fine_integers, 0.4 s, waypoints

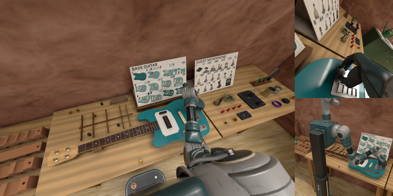R 435 -483 73, -1 2 -100, -15 -99 -2, 22, tips 8 28 123, 23 66 124, 6 64 124, -10 43 56, -22 42 51. Base. Head -17 53. Camera 124 -26 769, 58 -18 -80, -30 -95 0
43493,-48275,7265,-31126,2383,195,2223,845,2797,12341,2345,6620,12404,556,6419,12434,-1005,4261,5574,-2203,4199,5084,0,0,0,-3013,9210

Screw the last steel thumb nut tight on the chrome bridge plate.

43431,-48343,7238,-28950,-11869,-92,1984,777,2892,12293,2359,6198,12367,556,6355,12365,-1054,4212,5637,-2164,4200,5070,0,13,1,-3033,9210
